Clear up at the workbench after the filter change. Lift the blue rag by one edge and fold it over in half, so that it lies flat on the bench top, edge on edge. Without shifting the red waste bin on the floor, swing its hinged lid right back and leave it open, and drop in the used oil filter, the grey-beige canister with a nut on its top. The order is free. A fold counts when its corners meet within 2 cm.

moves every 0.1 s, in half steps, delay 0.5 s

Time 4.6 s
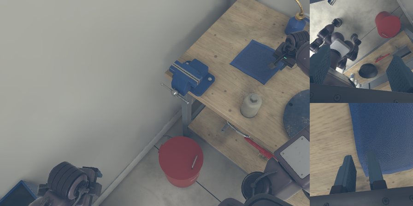C562 R612773429491599508427488567022e630707343 L434709285500600499513501599094e400701215

R502526498
R500514500
hold
hold
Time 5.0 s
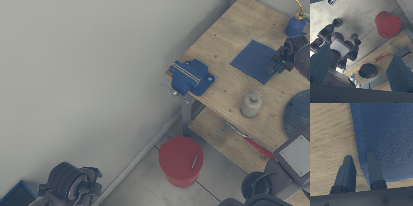C562 R612783428491599508427488567022e630708344 L434709285500600499513501599094e400701215

hold
hold
R500510500
R500506500500500500478
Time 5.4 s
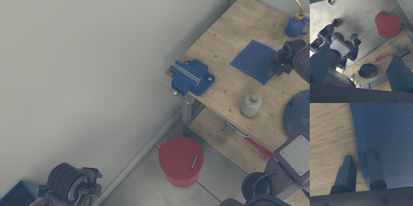C562 R612784428491599508427488567022e630709345 L433709285500600499513500599094e400701215

R500504500
hold
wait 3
R498506500
R498494502
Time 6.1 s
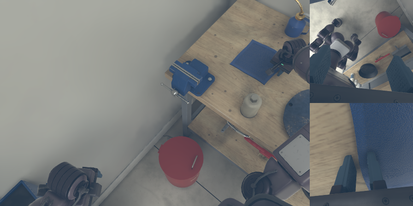C562 R612784428491599508427488567022e630709344 L434709285500600499513501599094e400701215

R496480504
R491470509
R485464513
R489476509
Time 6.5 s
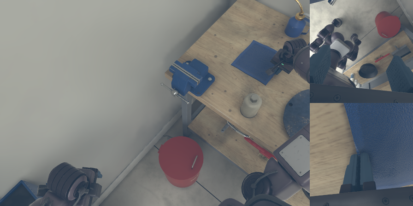C562 R612783428491599509427487567003e630709344 L434709285500600499513501599094e400701215

R493492505
hold
R500500500
R500500500
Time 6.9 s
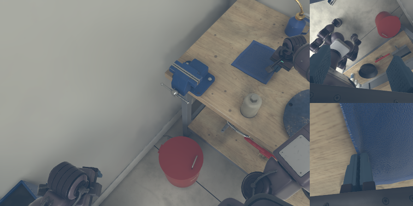C562 R609777430491599508427488567002e629708344 L434709285500600499513500599094e400701215

R487500513
R465500531498500498500
R452500544496500496500
R450502548497500494500
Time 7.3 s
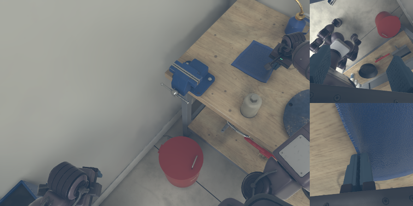C562 R609776430491599508427488567002e629708345 L434709285500600499513501599094e400701215

R450500546496500496500
R450500544496500496500
R450504546496500496500
R450508546496500496500
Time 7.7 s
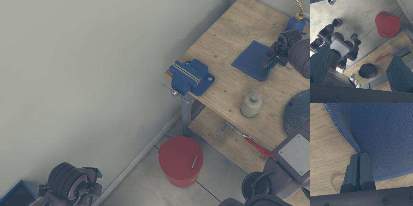C562 R604776435493600507427490567002e626711350 L434709285500600499513501599094e400701215

R450512546496500496500
R452514544496500496500
R458518539496500496500
R467520529496500496514
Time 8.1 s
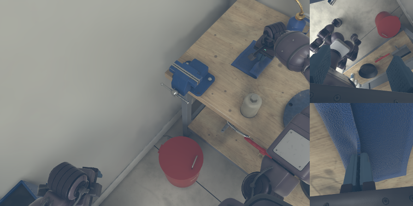C562 R592776446496600504426495567002e618717361 L434709285500600499513501599094e400701215

R480516516
R491506507
hold
hold
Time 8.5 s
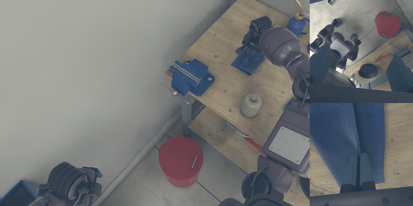C562 R584778454499600501426498568002e608726370 L434709285500600499513501599094e400701215

hold
hold
R502488500
R502470500500500500505
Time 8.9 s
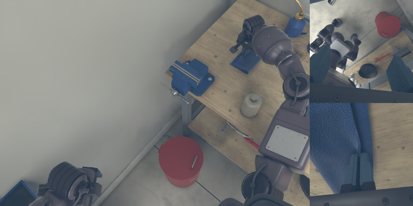C562 R581780456500600500426500568016e605729373 L434709285500600499513501599094e400701215

R502446498
R505430494
R507442495
R504472496
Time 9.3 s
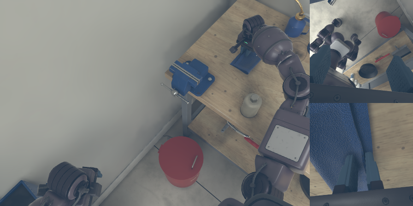C562 R581779456500600500426500568021e605729373 L434709285500600499513501599094e400701215

hold
hold
R496522504
R491542507
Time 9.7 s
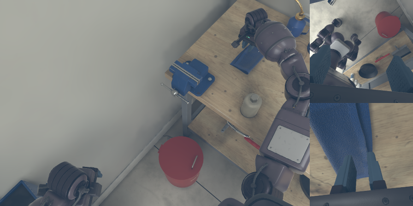C562 R582767455500600500426500568021e606727372 L434709285500600499513501599094e400701215

R491558507
R493556505
R498544502
R498534502
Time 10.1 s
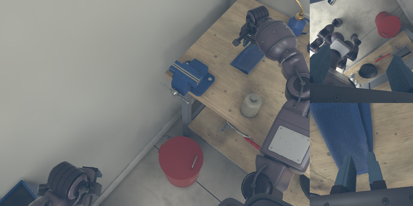C562 R582768455500600500426500568021e605727372 L434709285500600499513501599094e400701215

R500522502
hold
hold
R500502500500498500490
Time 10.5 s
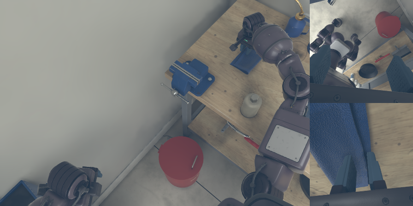C562 R581780456500600500426500568021e604730373 L434709285500600499513501599094e400701215

R500502500500498500478
R500502500500500500500
hold
hold
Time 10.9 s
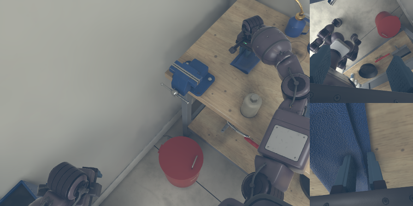C562 R580782457500600500426500567021e604731374 L434709285500600499513501599094e400701215

hold
R500500500
R502494498
R502486496
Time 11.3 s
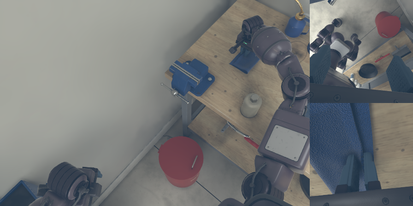C562 R580782456500600500426500567003e604731374 L434709285500600499513501599094e400701215

R507480495
R509480493
R507486495
hold
hold
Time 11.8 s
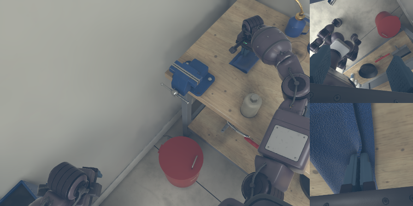C562 R581781456500600500426500567003e604730373 L434709285500600499513501599094e400701215

hold
R495502506
R489504509
R485506513500502500500
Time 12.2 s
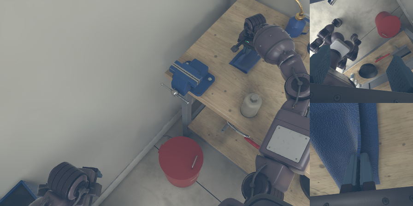C562 R582778455500600500426500567003e606728372 L434709285500600499513501599094e400701215

R487506513
R489508509
R493512507500500500514
R496510504
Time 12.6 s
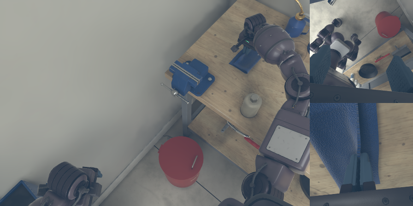C562 R581778456500600500426500567003e605729373 L434709285500600499513501599094e400701215

R498506502
hold
R502496500
R500482500
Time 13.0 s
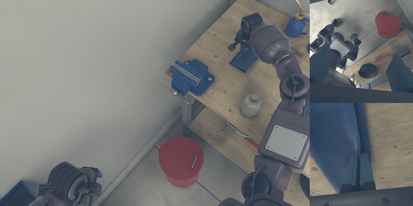C562 R579779458500600500427500568003e602732375 L434709285500600499513501599094e400701215

R500464500500500500505
R504440496
R507430493
R507452495
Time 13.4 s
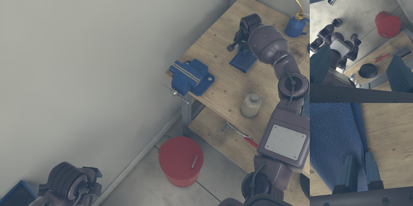C562 R578780458500600500426500568017e601732375 L434709285500600499513501599094e400701215

R502482498
hold
hold
R487470489495500506500
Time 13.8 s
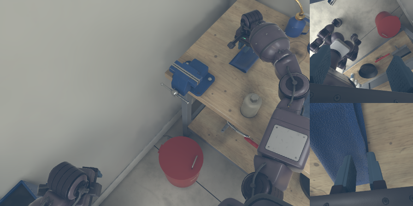C562 R579771458500600500427500568022e602730374 L434709285500600499513501599094e400701215

R472440477491500511500
R453422462489502515500
R440424451486502517500
R431428442486502517500
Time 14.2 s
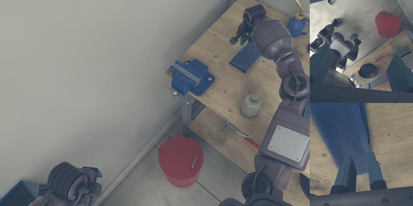C562 R580767457500600500426500568022e602729374 L434709285500600499513501599094e400701215

R425434437487502515503
R421438435489502513500
R420442433491504513500
R420444433491504513500
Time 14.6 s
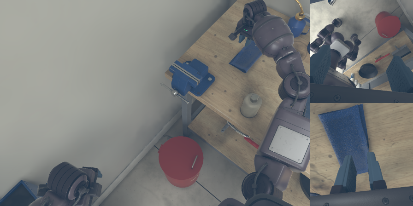C562 R571754450490599493427498568022e602727374 L434709285500600499513501599094e400701215

R422444433493506513500
R420446433493506511500
R418448433495506510500
R416450432495506510500
